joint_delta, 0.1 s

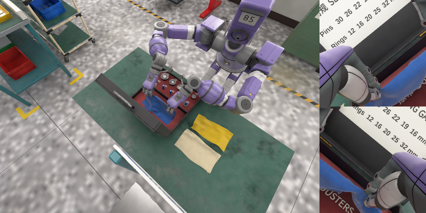R joints 127 61 -84 106 60 -57 44, 633 -226 88, 22 4 -98, 96 17 22, 0, tips 15 36 126, 23 49 125, 5 49 126, -13 47 122. L joints 116 12 -70 92 35 -85 61, 633 -68 89, 22 -4 -97, -96 16 -22, 0, tips 16 -37 125, 21 -50 126, 4 -48 125, -13 -47 122. Torso joints 270. Base. Camera 971 151 919, -34 -30 -89, -65 76 -1

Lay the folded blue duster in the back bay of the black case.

R481535501562447514546500t502524491i497488495m500493497r500500500 L493519476560477490542500t502481493i498512495m500504498r500500500 T496 B500500500
